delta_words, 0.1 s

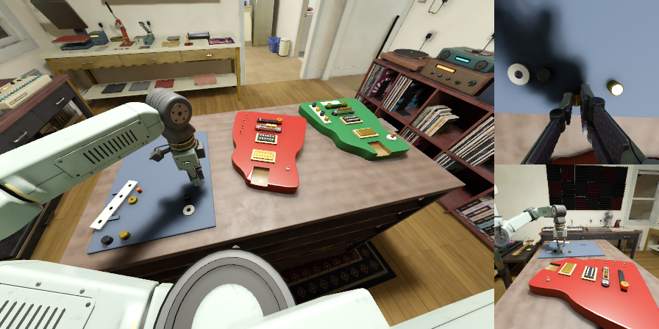R -162 424 320, 0 100 0, -25 0 97, 11. Base. Head -14 48. Camera 466, 0 74 67, 100 0 0

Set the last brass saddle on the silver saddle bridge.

R right 10 up 31 away 11 cw 1 close 11 E500500
